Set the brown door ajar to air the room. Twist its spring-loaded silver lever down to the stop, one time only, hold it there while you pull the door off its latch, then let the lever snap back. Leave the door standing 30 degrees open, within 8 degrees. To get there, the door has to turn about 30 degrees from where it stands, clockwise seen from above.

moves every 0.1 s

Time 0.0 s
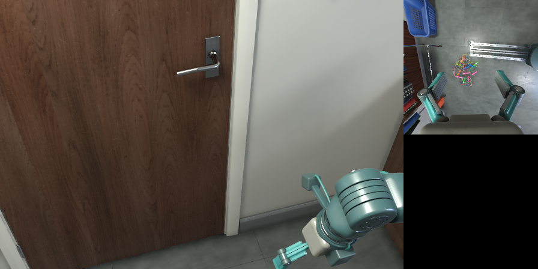C549 R545722369476596511592518535096e582674369

hold
R500501508501502502500
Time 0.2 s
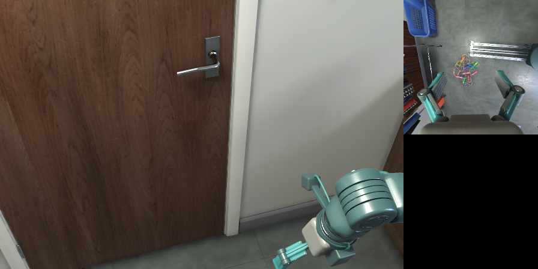C549 R545722369476596511592518535096e582674369

R500502521501505505494
R501504541502509510500
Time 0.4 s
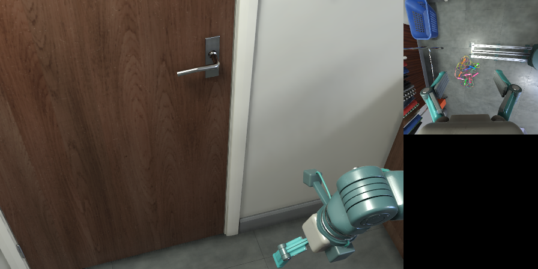C549 R545722373474596513592521533090e583674370

R501506560503514514495
R501507573503517517500
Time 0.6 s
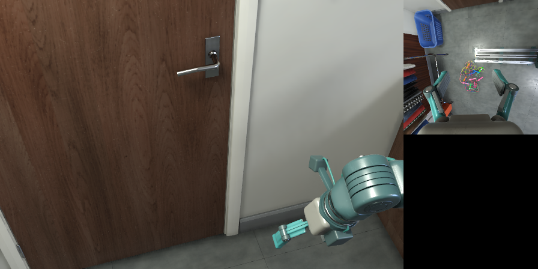C549 R545723380469594516592526528086e586677377

R500508579503518518497
R500508581503518519500
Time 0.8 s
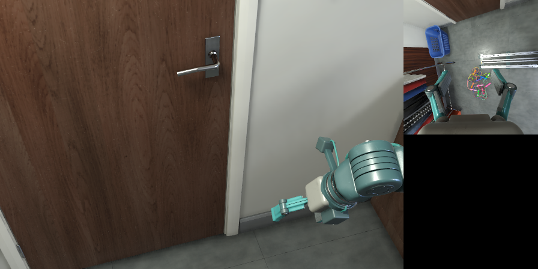C549 R545724397460589522591538516083e591680385

R499509582503518518496
R498509582502517518500
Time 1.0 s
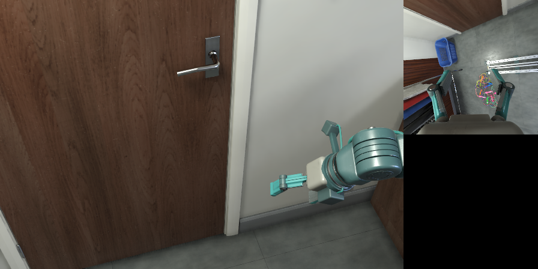C549 R545726410453584528588547508079e595684395

R497509581501517517496
R497510581500517517500
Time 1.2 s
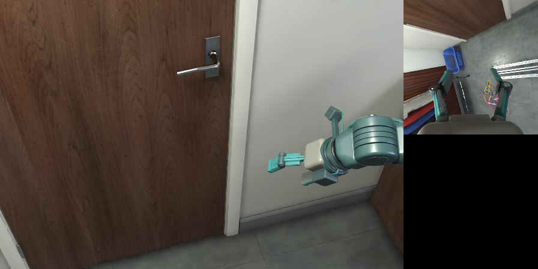C549 R545727424448579533583555499075e598688404

R496511581500517517497
R494511581500516516500
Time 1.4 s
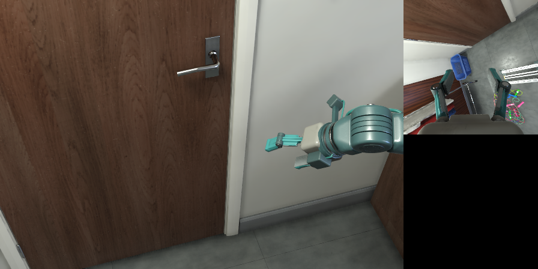C549 R544729437444574538577563491072e600692413

R493512580499516516496
R491513580499515515500
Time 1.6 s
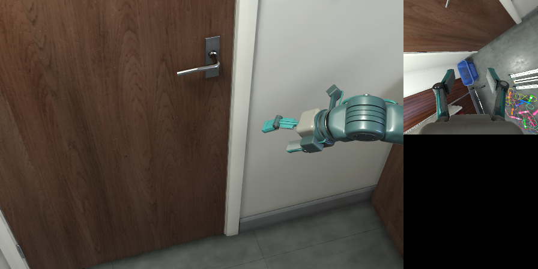C549 R543731451441569543570569484068e601696422

R490513579498515515497
R488514579498515514500
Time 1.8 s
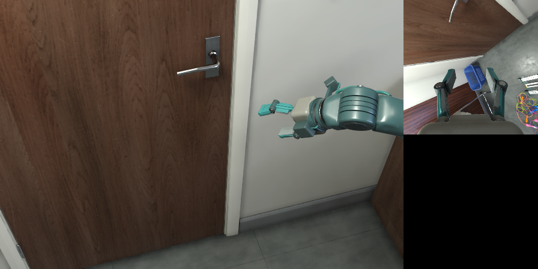C549 R541734464440564547562575478065e600700432

R486515579497515513496
R483517578496514513500
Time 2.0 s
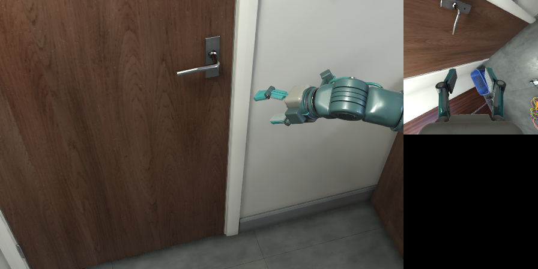C549 R539736477439561551554579471061e599704441

R480518577496514513500
R477519575495514512500
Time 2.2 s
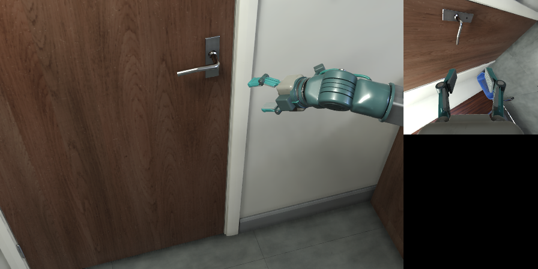C549 R536739490439558554546582465061e596708451

R473521574495514512500
R468523571495514511500
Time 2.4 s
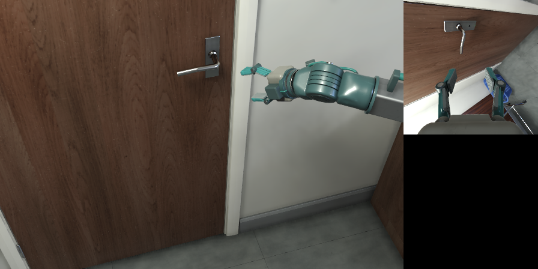C549 R531743502440555557537583459061e591712460

R463525567494513511500
R460525559494512510500
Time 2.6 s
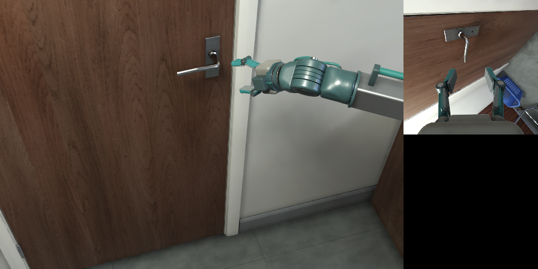C549 R525747514441553560529584454061e584717469

R459525550494511509500
R463522538495510507500
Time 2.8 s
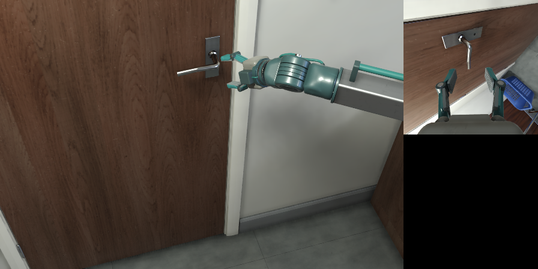C549 R518751522442553562521583449061e577721477

R469518526496508505500
R479512516
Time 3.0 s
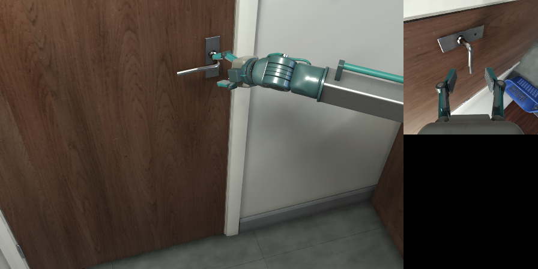C549 R513754526443552563517583446061e570724481

R489506507499502502500
hold
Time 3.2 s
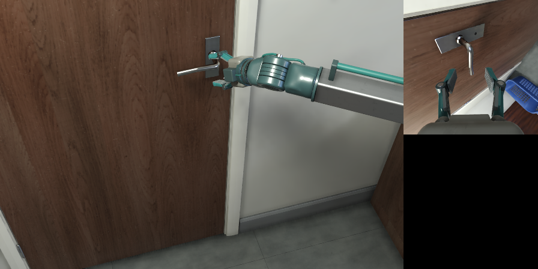C549 R511755527443552564515583446061e567725482

R499500500
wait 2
R488507507
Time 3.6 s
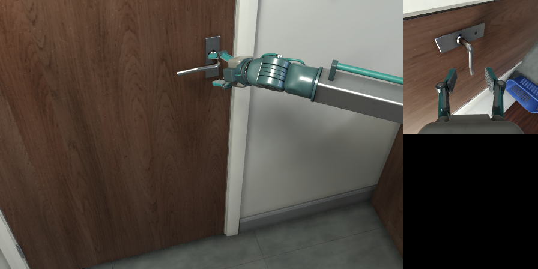C549 R511755527443552564515583446061e567725482

R475514515500500500492
R463522522
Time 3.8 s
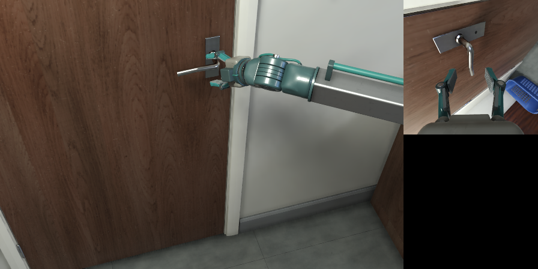C549 R508756529443552564515583446061e564727484

R458525525500500500475
R462522522
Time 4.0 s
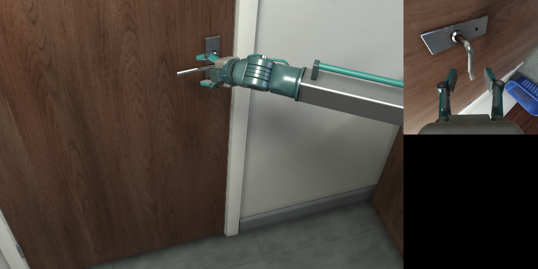C549 R503760532443552564515583446058e557731488

R470517517
R482511510
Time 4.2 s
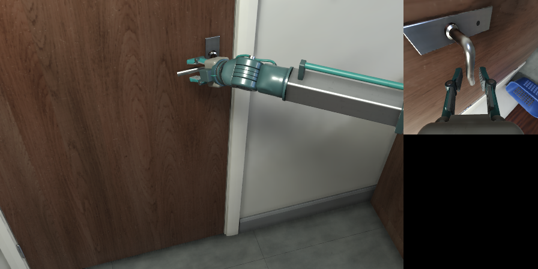C549 R496764537443552564515583446036e551734491

R491505505
hold
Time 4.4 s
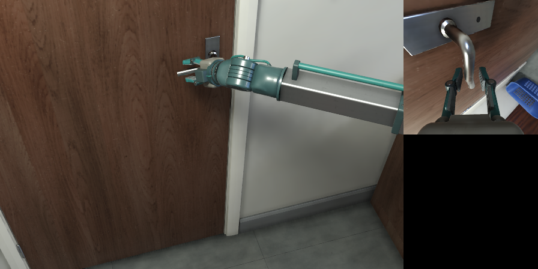C549 R494765538443552564515583446036e549735493

R499500501500500500464
R500500500
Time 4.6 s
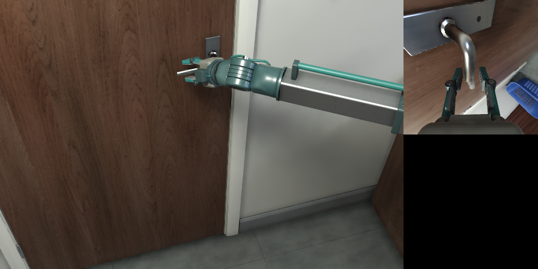C549 R493765538443552564515583446035e549735493

hold
hold
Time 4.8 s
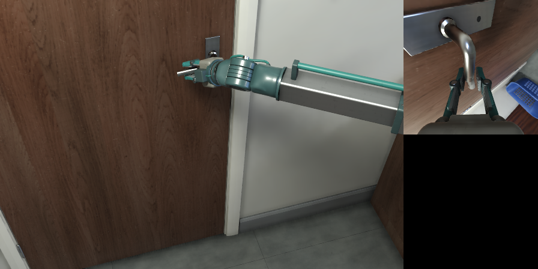C549 R493765538443552564515583446017e549735493

hold
hold
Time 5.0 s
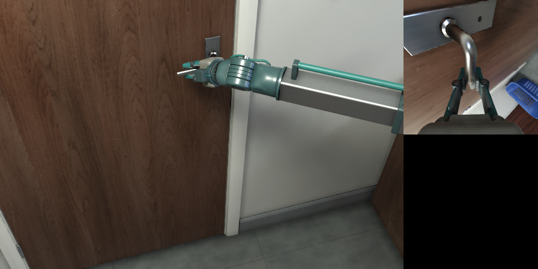C549 R493765538443552564516583446015e549735493

hold
hold
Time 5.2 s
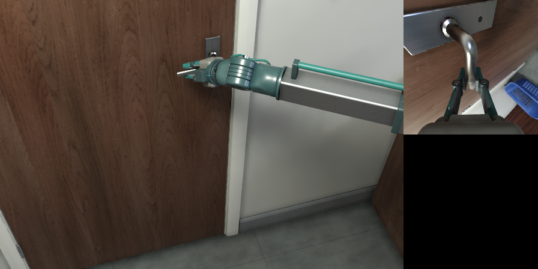C549 R494765538443553563517583446015e549734493

R500505501501501496500
R501509501503501489500
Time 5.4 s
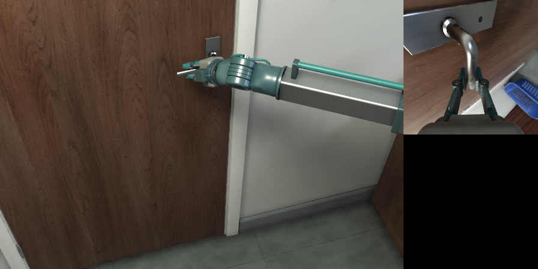C549 R494765538444553563518582446015e549734493

R502516501506502481500
R504520502508502474500
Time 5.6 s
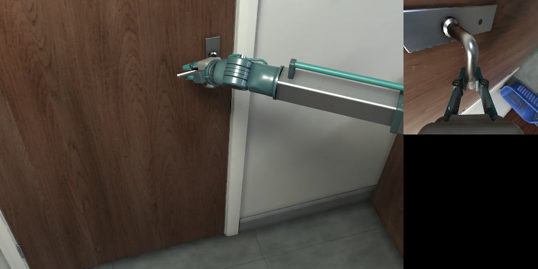C549 R494767538449557564526582448014e546734492

R507522503509502470500
R509523503510502468500
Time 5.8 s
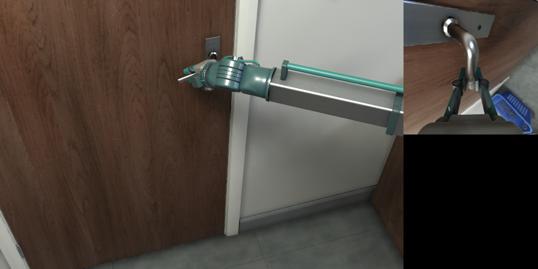C549 R495770538459562567539578452014e541734491

R511522504510502468500
R512520504510501470500
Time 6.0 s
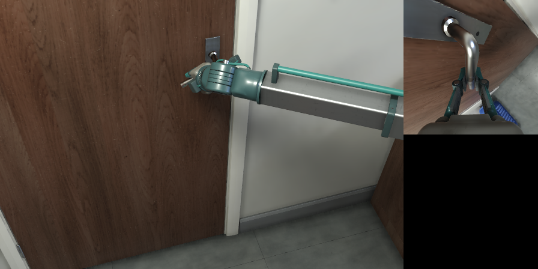C549 R496774539471565570554572456014e536736490

R512517504509501474500
R511514504508501479500
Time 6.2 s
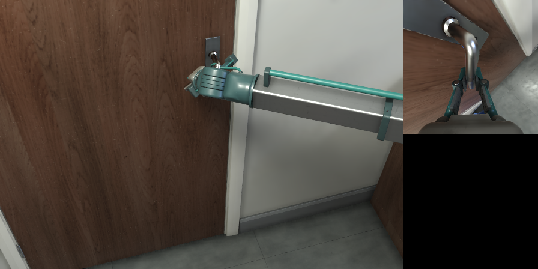C549 R498776539482565573565564459014e532738489

R508510504506501485500
R506507502504501491500
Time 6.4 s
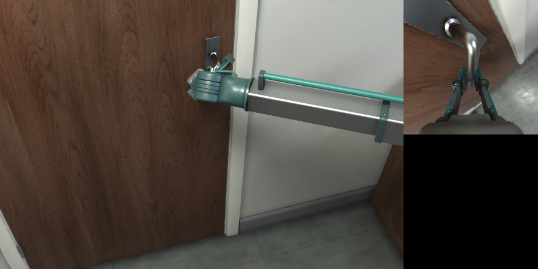C549 R499777539488564576570559461014e529740488

R506507498502502494500
R507507492
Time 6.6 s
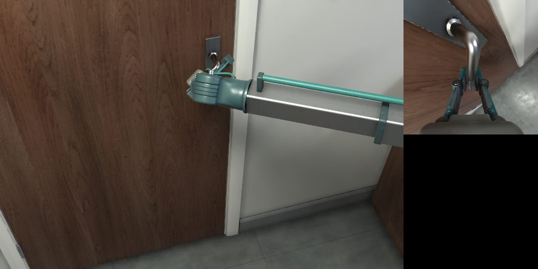C549 R499777539489563577571559462014e529740488

R509507483500504495500
R510507474500505496500
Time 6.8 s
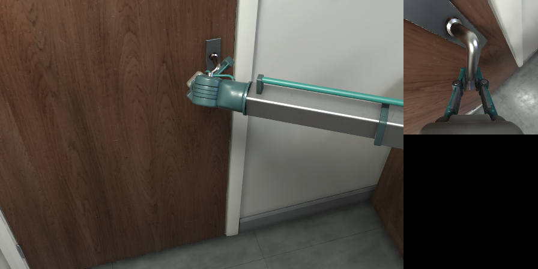C549 R499777538490563577571559461014e528740485

R511507465500507496500
R511506458499508498500
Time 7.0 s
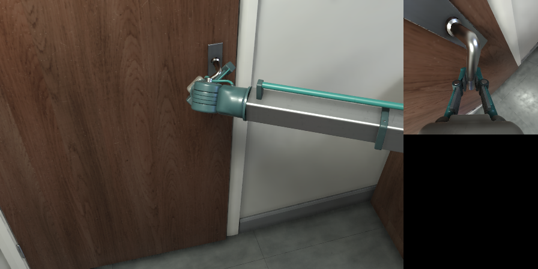C549 R500777533492562578570559460014e528740480

R507502452497509506500
R501497447496509517500
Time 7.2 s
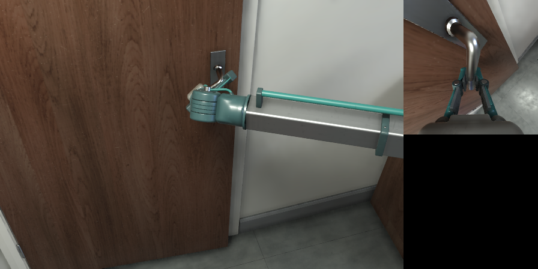C549 R501777524496563578567559455014e527740473

R495489445495509531500
R490482443495509541500
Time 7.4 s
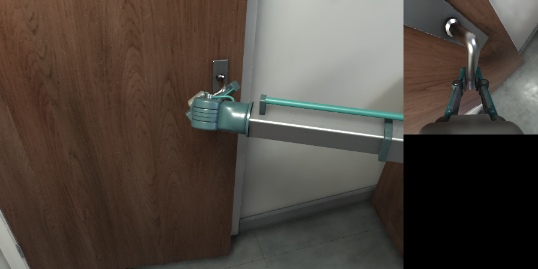C549 R500775515492564577556567451014e529738466

R490479443496510543500
R491480443497510540500
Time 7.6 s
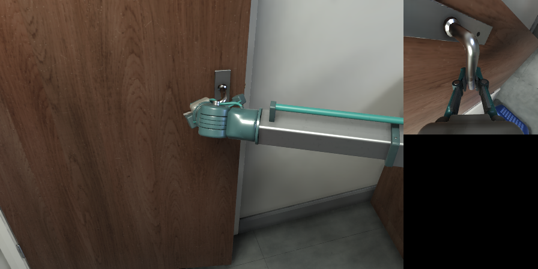C549 R498771506481562576535577446014e534735458

R493484444498510531500
R494489444499509523500
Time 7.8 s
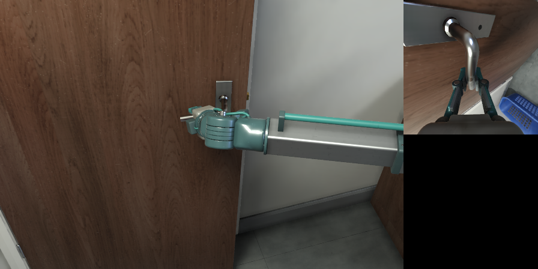C549 R497768497473558577517581444014e537734449

R493495441500510515500
R491498437500511509500
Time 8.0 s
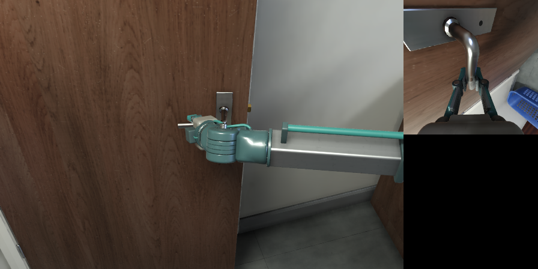C549 R496766487472556578506582443014e536734440

R489501433500512505500
R487502433500512503500
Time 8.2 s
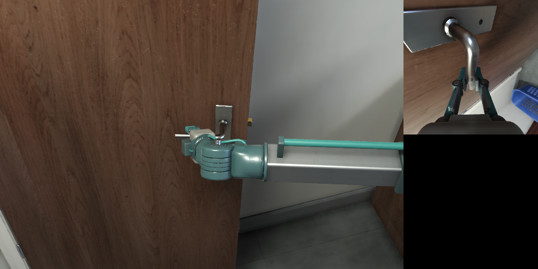C549 R494766477476555580500582443014e533734429

R487503440500510502500
R488503449500509502500
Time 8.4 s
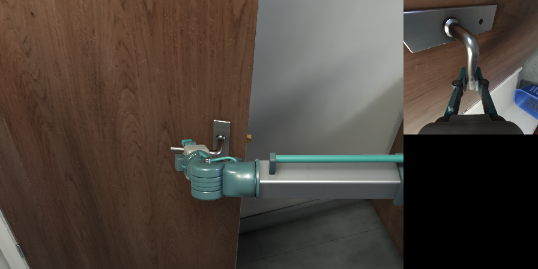C549 R492766466481555581496582443014e527734419

R490503462500507502500
R493503474500505501500
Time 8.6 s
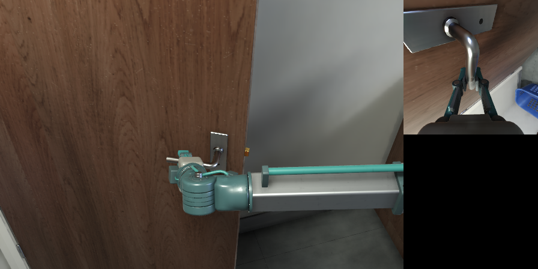C549 R490766458484555582493582444014e523734412

R496503485500503501500
hold
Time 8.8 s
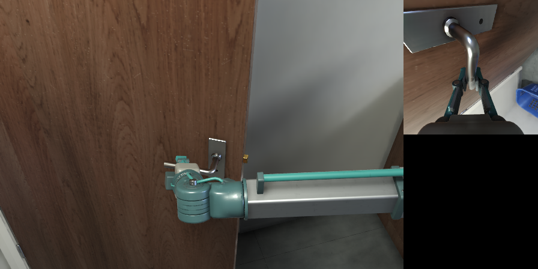C549 R489766455486555582492582444014e521734409

hold
hold
R501503500500500501536
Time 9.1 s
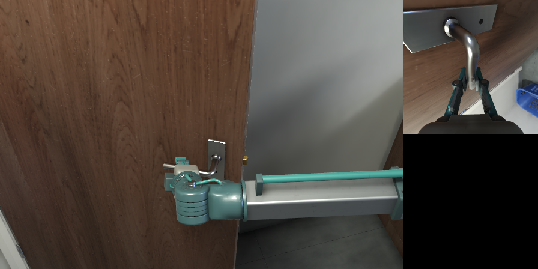C549 R488766455486555582492582444014e521734408

hold
R502502499
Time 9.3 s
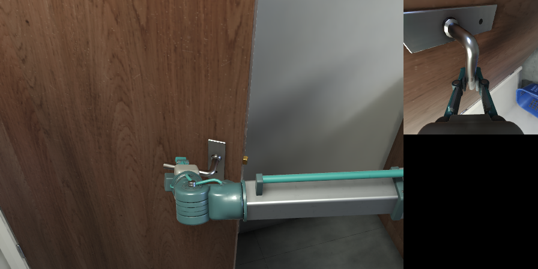C549 R488766454486555582492582444019e521734408

R501500499501500501540
R502498498501500501531
